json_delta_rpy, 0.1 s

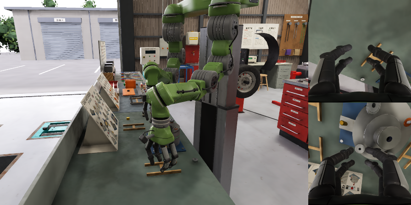R 358 13 133, 0 0 -100, 5 100 0, 27, tips 19 -21 146, 18 22 147, -18 21 146, -18 -21 146. L 514 354 100, -1 0 -100, 18 -98 0, 37, tips 19 27 146, 18 -26 147, -18 -26 147, -18 27 146. Base. Camera 863 918 519, -48 -83 -28, -87 50 -1

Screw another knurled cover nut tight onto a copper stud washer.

{"right": {"position": {"x": -0.4, "y": 0.5, "z": -1.9}, "rotation": {"roll": 0.2, "pitch": -0.1, "yaw": 1.1}}}
